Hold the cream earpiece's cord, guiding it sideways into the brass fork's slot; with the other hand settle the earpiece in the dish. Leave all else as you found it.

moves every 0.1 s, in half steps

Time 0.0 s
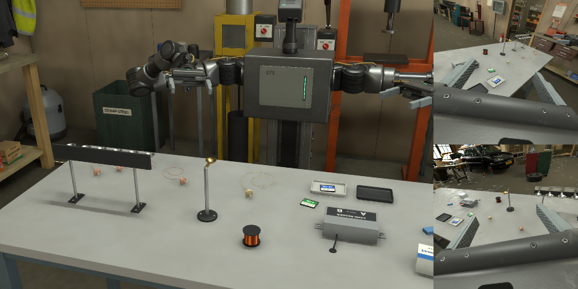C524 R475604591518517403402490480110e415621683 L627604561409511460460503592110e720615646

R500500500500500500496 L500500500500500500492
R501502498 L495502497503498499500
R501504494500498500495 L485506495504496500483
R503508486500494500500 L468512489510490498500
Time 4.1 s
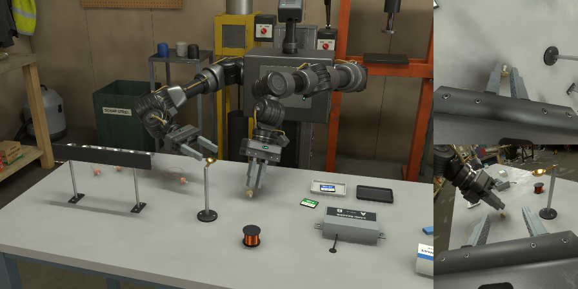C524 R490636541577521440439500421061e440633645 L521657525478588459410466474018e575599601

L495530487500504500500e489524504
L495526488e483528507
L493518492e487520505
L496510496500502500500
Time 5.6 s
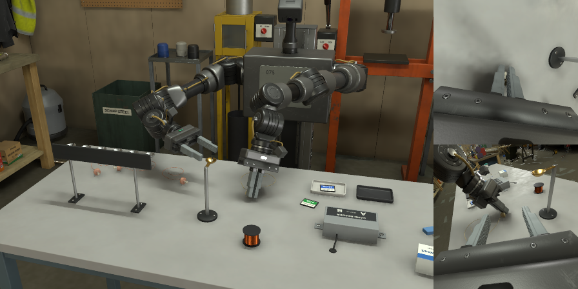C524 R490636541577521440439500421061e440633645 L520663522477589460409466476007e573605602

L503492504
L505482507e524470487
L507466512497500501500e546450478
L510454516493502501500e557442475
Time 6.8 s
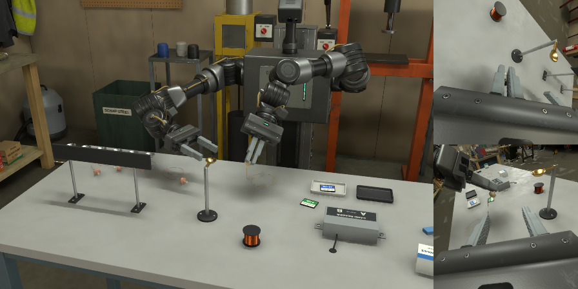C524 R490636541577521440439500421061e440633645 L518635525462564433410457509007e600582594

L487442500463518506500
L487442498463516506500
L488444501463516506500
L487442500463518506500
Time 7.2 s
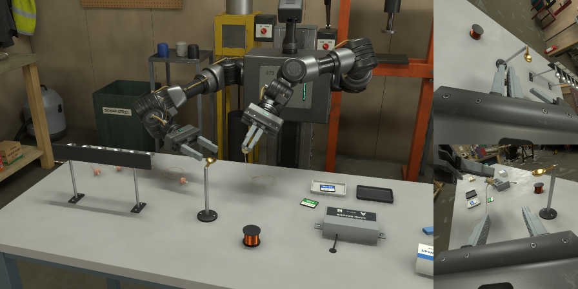C524 R490636541577521440439500421061e440633645 L515624525452544424414458530007e607578594

L488440501463518506500
L487442503463518506500e527486500
L482444505463516506500e520488501
L476448508463516506500e513494500
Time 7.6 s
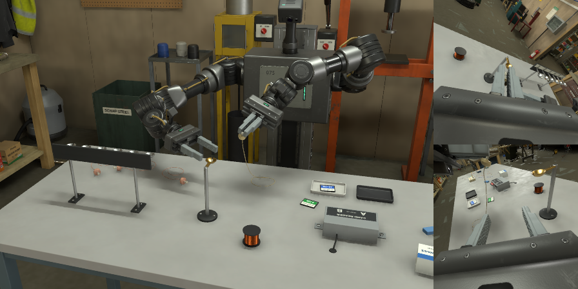C524 R490636541577521440439500421061e440633645 L512613526441523422421465550006e612576594

L470454512463518506500e504498500
L465456512462518508500
L462460515462518508500
L461464516463518506500e486520493
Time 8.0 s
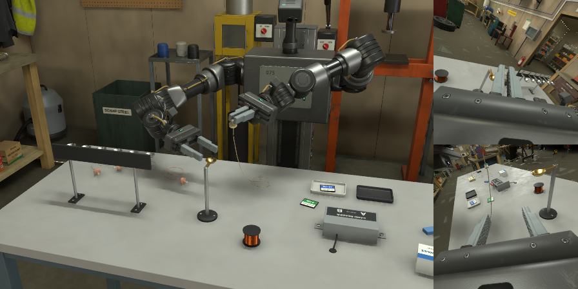C524 R490636541577521440439500421061e440633645 L505604529432501427429476566007e612576594

L463474517463518506500e487534487
L468486515463516506500e487550480
L476510513465516507500e485564477
L481528511467516508500e483576476
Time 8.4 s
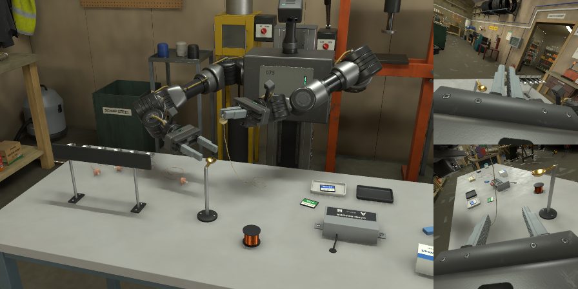C524 R490636541577521440439500421061e440633645 L500603531425482436437491577007e609584590

L487542509472514506500e485582477
L491548509478510505500e487582480
L494542508487506503500e491564487
L495534506e495548491
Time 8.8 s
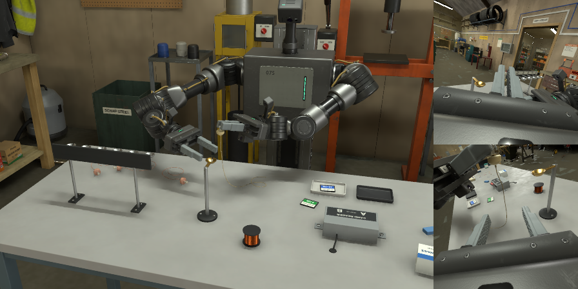C524 R490637540577521440439500421061e440633645 L498611533422472444442499581006e607599587

L496516503497502501500
hold
hold
hold
R508502493500500500497
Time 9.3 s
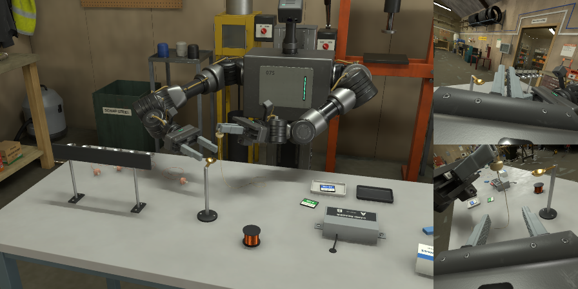C524 R490636541577521440439500421061e440633645 L497613533421472445443500582006e606602586

R519504485
R534508472
R545510462497500501470
R549512460
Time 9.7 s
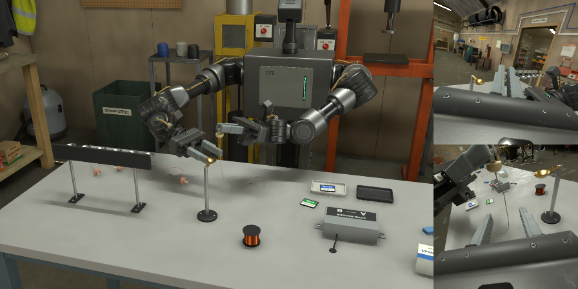C524 R495638536577521440439500421044e445632641 L497613533422472445443500582006e606602586

R545512462 L502500501
R535508470
R522506482
R511502492
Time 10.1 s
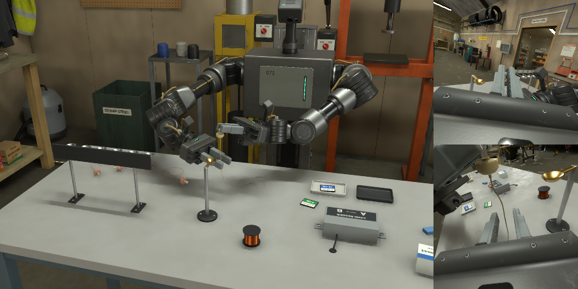C524 R503640530577521440439499421028e452632635 L498613533422472445443500582006e607602586

hold
hold
R500500500500500500472 L500500500
hold
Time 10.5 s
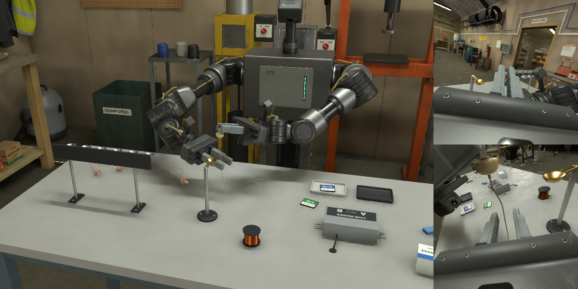C524 R503640529577520440439499421021e452632635 L497613533422472445443500582007e607602586

hold
hold
hold
hold
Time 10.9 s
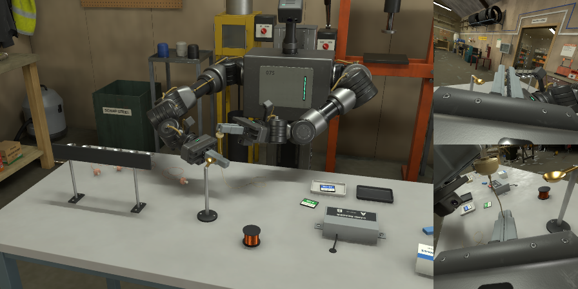C524 R503640529577520440439499421000e452632635 L497613533422472445443500582007e606602586

hold
hold
L498504495
R501498503 L497508487e499518497
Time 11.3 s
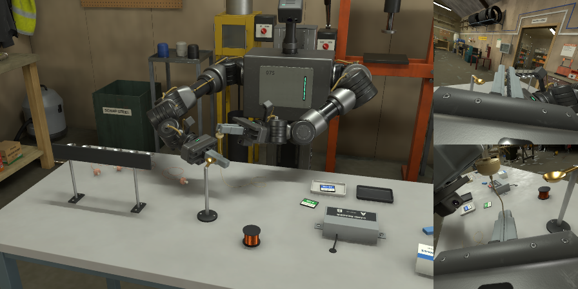C524 R503640529577520440439499421000e452632635 L497613533421472445443500582007e606602586

R503500504 L495516475501498498500e498538495
R503500504503500499500 L494520468e498546495
L494520471e495542497
R502498501 L496514480e496532498
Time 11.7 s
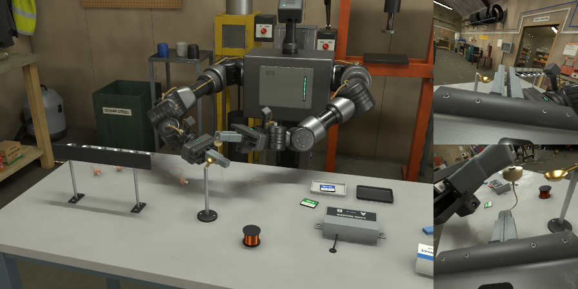C524 R503640530577521440439501421000e452632635 L496617527422473444442500581007e606610585

L498506490
hold
hold
hold
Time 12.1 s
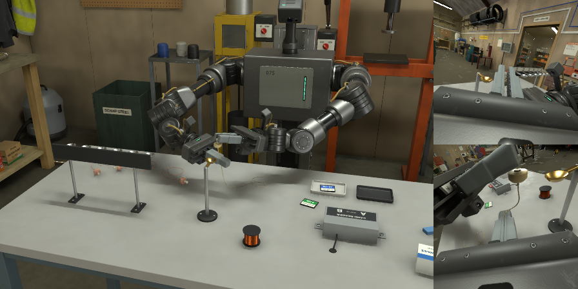C524 R504640530577521440439501421000e452632635 L496618526422473444442500581007e605613585

hold
R496502494500504500500 L498500495
R494502486500506500500 L495500488
R490504475499508502500 L491502478
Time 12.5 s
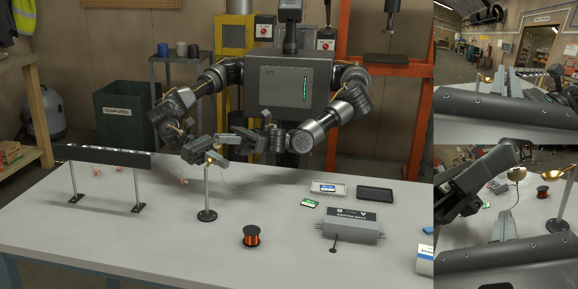C524 R503640529576521439437501422000e452632635 L495618525422472444442500581007e605613585

R487502467499508502500 L488504470
R488502465500508500500 L488504465
R489502468500510500500 L491502469
R492500471500510500500 L493500474
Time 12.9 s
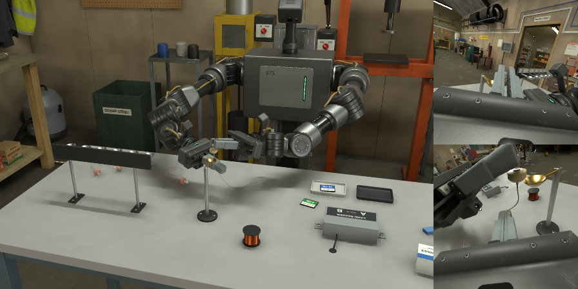C524 R500641522572521434432500426000e456629632 L493618518422473444442500582007e600617587

R492500476500508500500 L495500479
R493500479500508500500 L495500482
R494502481499508502500 L495502482
R495502482 L495502482
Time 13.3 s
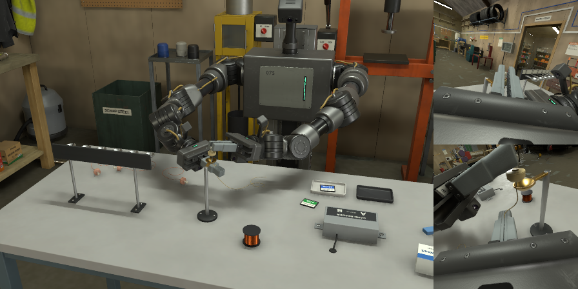C524 R499641518569521431429500429000e459628630 L492619515422473444442500581007e596620588

R495502484 L496502485
R497500487 L496502489
R497500492 L498500490
hold
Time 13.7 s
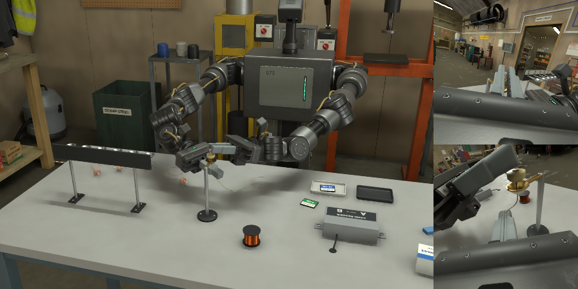C524 R498641515568521430428499430000e463625628 L491619512422473444442500581007e593623590

hold
hold
R503500499
hold
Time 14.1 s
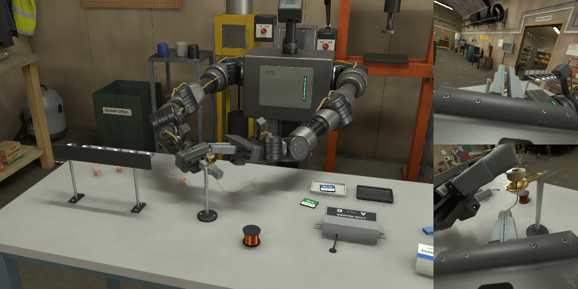C524 R498641515568521430428499430000e463625628 L491619512422473444442500581007e592623590

hold
hold
hold
hold
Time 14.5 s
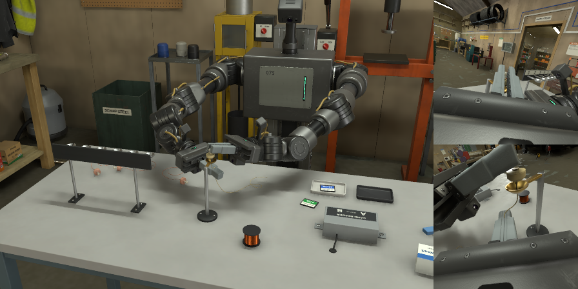C524 R498641515568521430428499430000e464625627 L491619512422473444442500581007e592623590

L500502500
R500504500 L500506500
R500506500 L501510503
R500508500 L502512501
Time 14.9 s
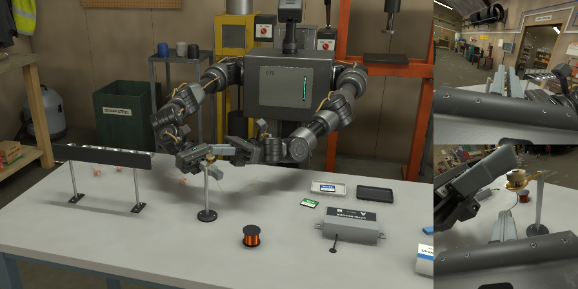C524 R498642515568521430428499430000e464625627 L491620512422473444442500581007e592623590

R500508500 L502512501
R502508501 L500510500
R499506502 L499510502
R499502502
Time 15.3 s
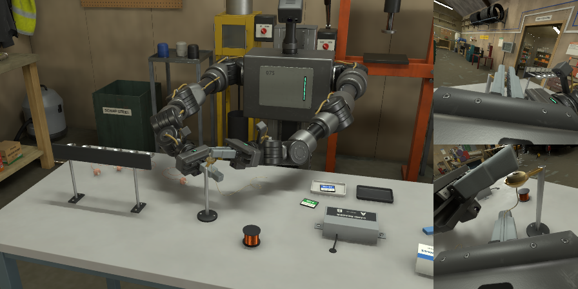C524 R498643515568521430428499430000e464626628 L491622512422472444442500581007e592625590

hold
hold
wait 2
L500502500500502500537
hold
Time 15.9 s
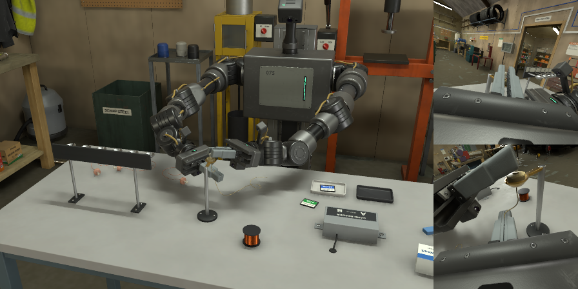C524 R498643515568521430428499430000e464626628 L491622512422472445442500582009e591626590

hold
L500500500
hold
hold
